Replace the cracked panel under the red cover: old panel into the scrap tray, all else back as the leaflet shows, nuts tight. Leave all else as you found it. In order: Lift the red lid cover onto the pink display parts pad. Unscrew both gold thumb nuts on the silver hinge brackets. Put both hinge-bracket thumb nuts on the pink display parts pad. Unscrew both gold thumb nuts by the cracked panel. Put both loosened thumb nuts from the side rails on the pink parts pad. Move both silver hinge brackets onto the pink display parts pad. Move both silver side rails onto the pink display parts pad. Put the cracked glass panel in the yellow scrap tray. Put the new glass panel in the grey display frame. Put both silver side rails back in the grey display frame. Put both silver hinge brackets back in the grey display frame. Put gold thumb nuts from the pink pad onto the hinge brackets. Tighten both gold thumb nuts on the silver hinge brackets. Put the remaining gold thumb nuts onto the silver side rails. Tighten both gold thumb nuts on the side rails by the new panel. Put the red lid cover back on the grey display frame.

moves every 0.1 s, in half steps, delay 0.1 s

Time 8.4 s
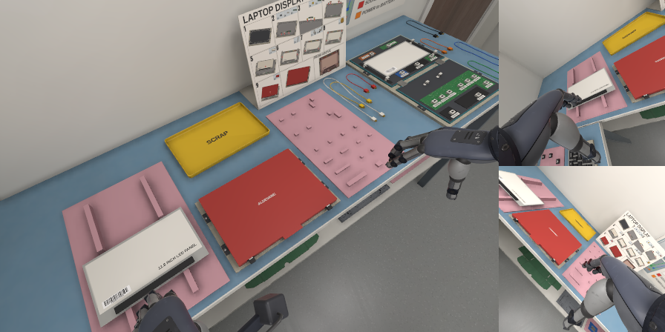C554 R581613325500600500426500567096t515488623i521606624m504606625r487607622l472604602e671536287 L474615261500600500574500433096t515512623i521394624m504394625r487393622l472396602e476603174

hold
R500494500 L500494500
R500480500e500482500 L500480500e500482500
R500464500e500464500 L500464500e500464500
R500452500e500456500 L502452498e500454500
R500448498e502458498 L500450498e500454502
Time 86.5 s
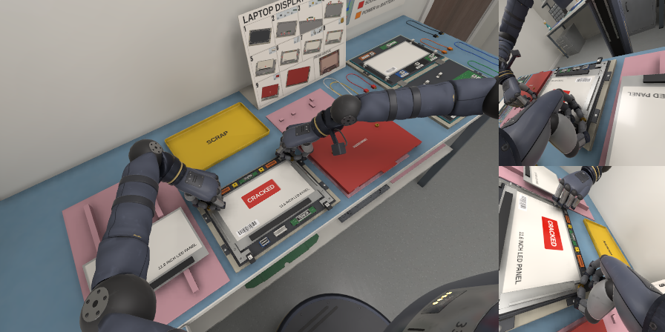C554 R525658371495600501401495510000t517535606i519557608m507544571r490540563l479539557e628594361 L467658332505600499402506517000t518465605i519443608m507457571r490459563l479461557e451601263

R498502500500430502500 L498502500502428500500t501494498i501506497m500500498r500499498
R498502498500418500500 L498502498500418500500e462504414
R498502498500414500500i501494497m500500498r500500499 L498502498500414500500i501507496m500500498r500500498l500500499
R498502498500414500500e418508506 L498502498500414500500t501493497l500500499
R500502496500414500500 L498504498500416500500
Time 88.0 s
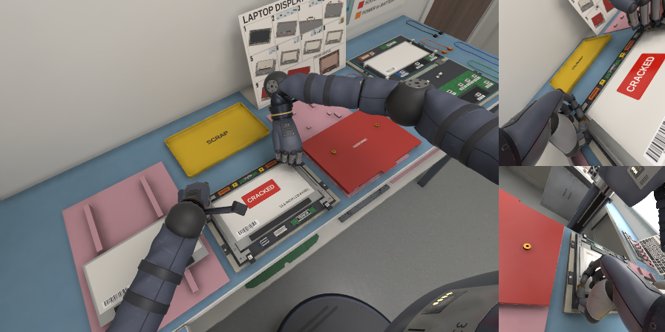C554 R524657369501600494523494403000t518534606i519556608m507544567r490541561l478540555e580596359 L466657332499600507517507402000t517465606i520443608m507456565r490458558l479459553e444617228

R500502502500502500500t500502499i500498499 L502504500498502500500t500497499i500503499
R500500504500534500500t500499500i500501500 L502504500498536500500t500501500i500499500
R500500504500568500500t500497500i500502500e571506519 L504504500498572500500t500502500i500498500e466436498
R500500504500582500500t500496501i500503500 L502502500500582500500t500504501i500497500e462416510
R502498502500580500500t500498500 L496496502502576500500t500504500
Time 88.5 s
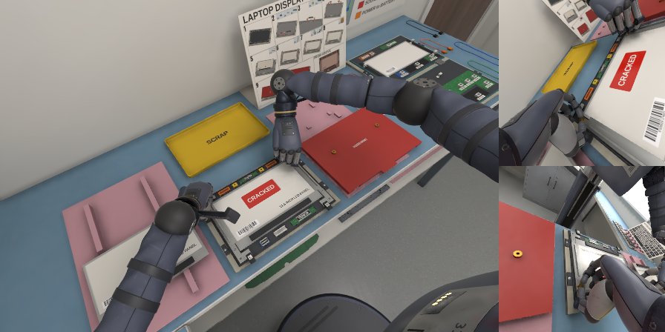C554 R524657370500600494499494400002t518534606i519557608m507544567r490541561l478540555e587596361 L467658332501600505491505401001t517465606i520442609m507456565r490458558l479459553e441611228

R500496502500574502500 L496496502502574500500t500501500i500498500
R500498502500578502500i500502500m500500501r500500501l500500501 L498498502500578500500i499498500m500501504r500500502l500502502
R502498502500584502500t500501500m500500504r500500502l500500502e594498502 L500496504500584500500i499499499m500500506r500500504l500502503
R504500502498586502500m500500505r500499503 L502498504500586498500m500500506r500501504l500501502
R502498502500584502500m499500505r500499503l500500502e578480496 L504498502500584498500m500500505l500500502
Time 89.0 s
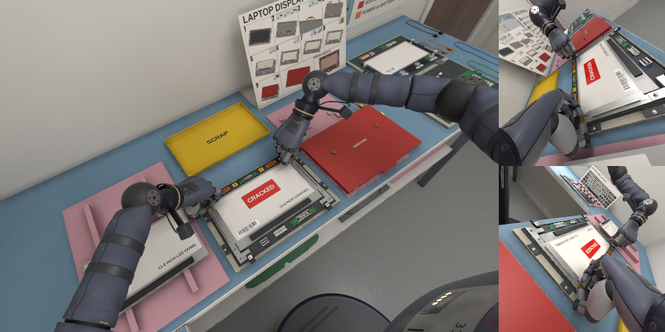C554 R524657371497600496431495428005t518532606i519561608m507544568r490541562l478540556e611598363 L466658332504600504427505432005t517467606i519439608m507456569r490458560l478460554e440605238

R502500500500582502500r500500502 L502500502500582500500r500500502l500500502
R502498498500576502500m500500502r500500502l500500501e550468498 L500500500500576502500r500500502
R502500498500568502500m500500501l500500501 L502502500500568500500l500500502e533482575
R502500498500564500500i499500500l501499502e524496495 L502502500500564500500r500500502
R502502496500564500500e521534487 L500502500500564502500m499500501l500500502
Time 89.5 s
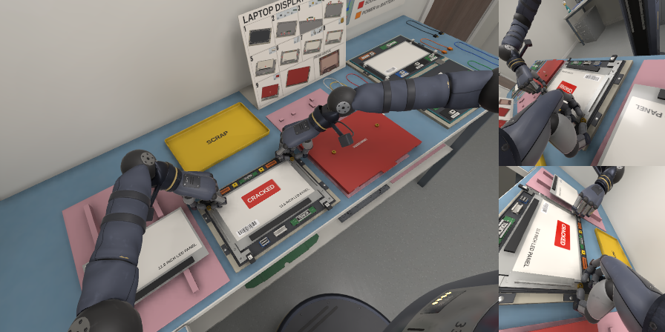C554 R525657371495600500401495486005t518533606i519561608m506544574r490540565l478540558e627591362 L467657332507600501400507493005t517467606i519439608m507456573r490459564l478460557e449603259

R500504498500568500500e515560481 L500502500500568502500i499500500r500500502
R500502502500572500500e503576476 L502500500500570502500r500501501l501500501
R502500502502560502500e495566478 L502502500498558502500
R502500502502532502500 L500502500498530502500
hold
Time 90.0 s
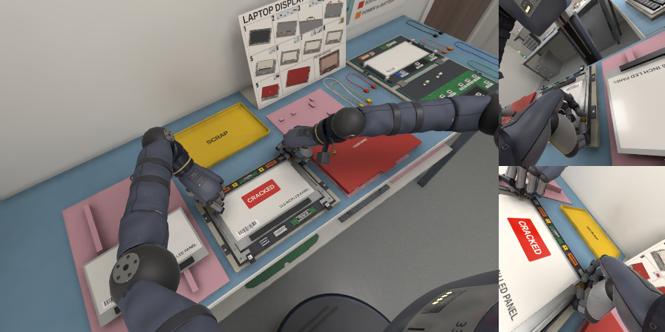C554 R525658371495600503414494550005t518533606i518561608m506543574r491540566l479539559e630605358 L468658332506600496417507556005t517467606i518439608m506457574r490460566l479460559e461598276

hold
hold
R500500500
Rt500503500i501497500 Lt500497500i500503500
R500500500500498500500t500505500i501495500 L500500498500498500500t500495500i500505500
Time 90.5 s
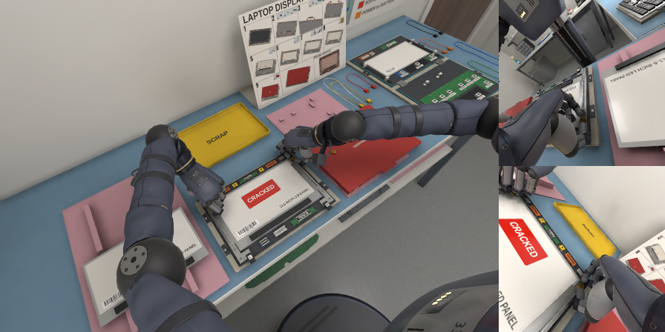C554 R525658371495600503416494554005t518533606i518561608m506543574r491540566l479539559e629606357 L467658332505600496419507559005t517467606i518439608m506457574r490460566l479460559e462598277

R498500500500496500500 L500500498500496500500
R498500500500496500500t500498500i500495500 L500500498500496500500t500502500i500505500
R500500502500492500500t500500499i500499499 L500500500500492500500t501501499i501502499
R498502500500468498500t501504497i501496497m500500498r499500498l500500498e504476508 L500502500500470500500t501498498i501503498m500500498r500500499l500500499
R498502498500442498500t500504498i500498498m500500497e503446518 L498502500500442500500m500500497r500500497l500500498
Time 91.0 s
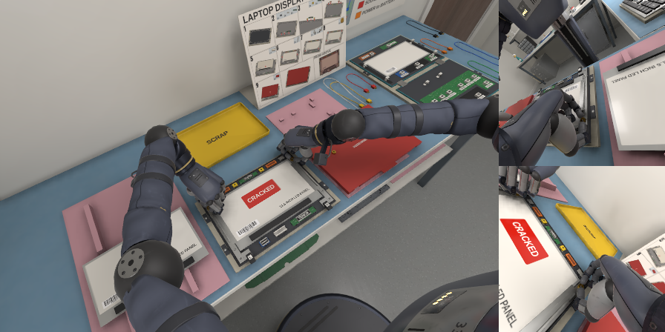C554 R525658371494600503414494550001t518534607i519557608m506543574r491540566l479539559e630605357 L468658332505600496417507555001t517466607i518443609m506457574r490460566l479460559e461598276

R498500498500430500500i500497499r500500497l500500497e495428524 L496500500500430500500t500496498i500504498e449514430
R498500500500432500500t500504499i500496499m500500497r500501498 L498500500502432500500m500500497r500500497l500500498
R500500502500438500500t501505498r500501498l500500498e480478511 L498500500502436500500r499499498
R500500500498438500500i501496498m500500498r500501498 L498502500500436498500t501497499l500500499
R498500500498430500500 L498502500500428498500e464512422
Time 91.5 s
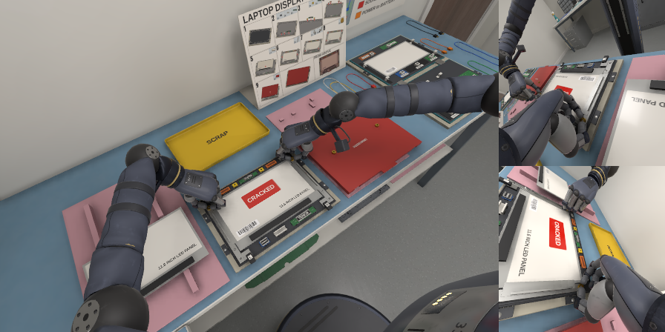C554 R525658371495600500400495494000t518535606i519557608m506544570r490541562l479540556e627593362 L467658332506600500400506501001t517465606i519443608m506456570r490460562l479460557e449602260

R498502498498420500500 L498502498502420500500
R498502498500414502500 L498502498502416500500
R498502496500414500500 L498502498500416500500e472492423
R500502496500416500500 L498504498500418500500
R500502498500420498500 L498504498500422500500
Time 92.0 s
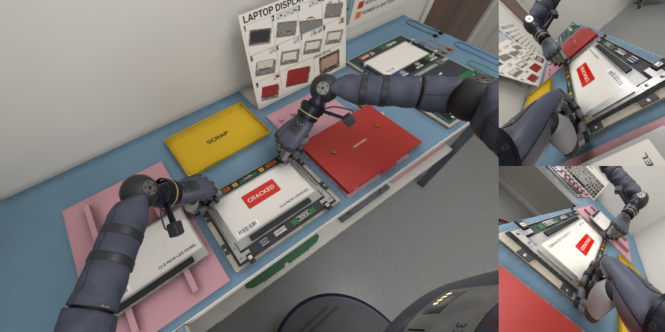C554 R524658371495600496430494429000t518535606i519557607m506544569r490541561l478540555e612597363 L466658332504600503426505433001t517465606i519443607m506457570r490459562l478460556e440603239

R500502498500426498500e412494496 L500504496502426500500e492500458
R500502498500428498500 L500504496502428500500e506532466
R502502498500422498500 L502504496500424500500e523566477
R502502498500416498500 L502504498500418500500e538586490
R502502498500436498500 L500504498502434500500
